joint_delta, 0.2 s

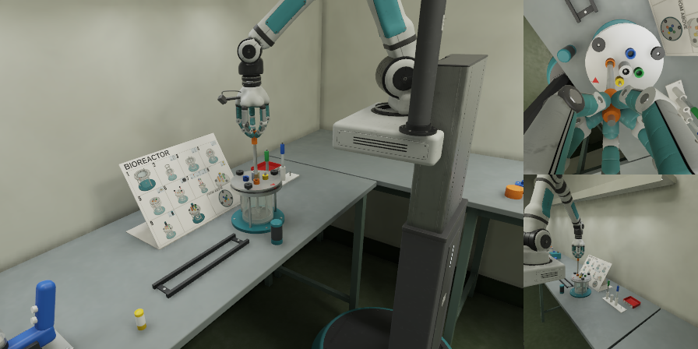R joints -34 13 120 -1 46 116, 427 243 340, 1 -1 -100, 13 -99 1, 13, tips 0 -14 146, 14 -4 146, 9 12 146, -9 12 146, -14 -5 146. Torso joints 859. Base. Camera -311 1147 673, 57 -73 -38, -79 -61 -4

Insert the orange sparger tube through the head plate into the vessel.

R500530510499459500487t500512493i483507489m490485490r510485490l517506490 B500500500
